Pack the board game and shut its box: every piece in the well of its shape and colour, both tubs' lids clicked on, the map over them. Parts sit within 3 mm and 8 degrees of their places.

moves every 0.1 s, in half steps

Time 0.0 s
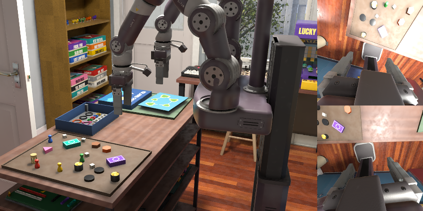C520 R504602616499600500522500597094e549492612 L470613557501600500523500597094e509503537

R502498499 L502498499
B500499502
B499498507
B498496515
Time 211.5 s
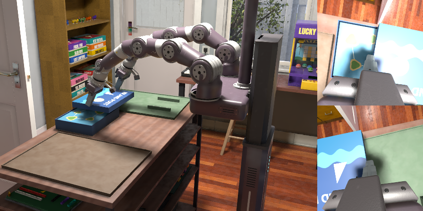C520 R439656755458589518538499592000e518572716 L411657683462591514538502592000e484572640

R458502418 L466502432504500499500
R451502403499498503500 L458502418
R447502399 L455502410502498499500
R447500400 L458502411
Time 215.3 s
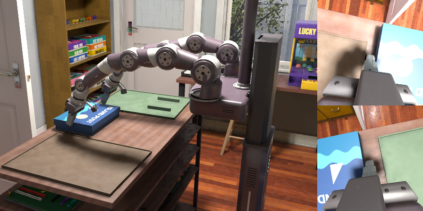C520 R423667728458589517537500593000e509588702 L395669651463592515537500593000e474582622

R506498500
hold
hold
hold
R506476504 L501474493
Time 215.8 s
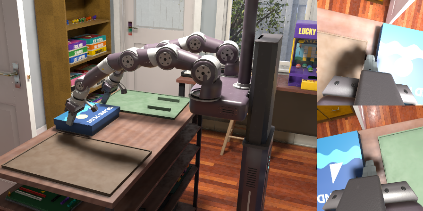C520 R423667728458589517537500593000e509587702 L395669651463592515537500593000e474582622

R512450508 L503450486
R531422507 L516424476
R550410502500500500540 L534412467500500500540
R561404497500500500540 L547402462500500500540
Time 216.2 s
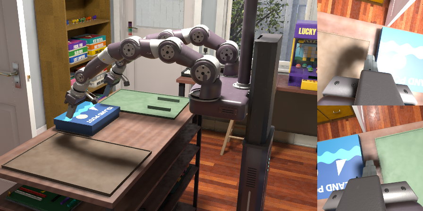C520 R428654729457589517537500593006e513571702 L397656646462591515537500593003e476566619

R562408494500500500540 L552408462500500500540
R554424496501500497540 L543424468499500498540
R540446497501500497540 L532446477499500498540
R521472498499500498519 L516472487499500498522
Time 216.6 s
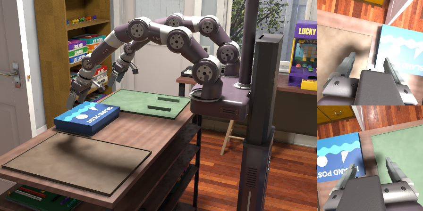C520 R439638728457588518537499593086e522553701 L406640640462591516537500593083e483549615

hold
hold
hold
hold
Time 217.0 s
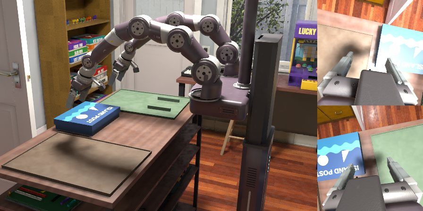C520 R440638728457589517537499593094e522552701 L406639639462591515537500593094e484548614

hold
hold
hold
R503498501
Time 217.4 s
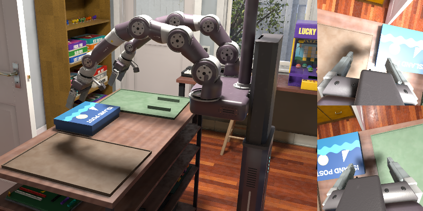C520 R440637728457589517537499593094e522551701 L407639639462591515537500593094e484548614

hold
hold
hold
hold
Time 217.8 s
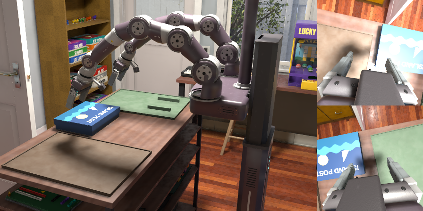C520 R440637728457589517537499593094e522551701 L407639639462591515537500593094e484548614

R502498499
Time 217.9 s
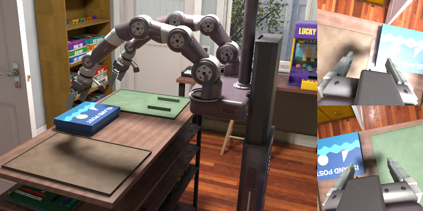C520 R440637728457589517537499593094e522551701 L407639639462591515537500593094e484548614

done
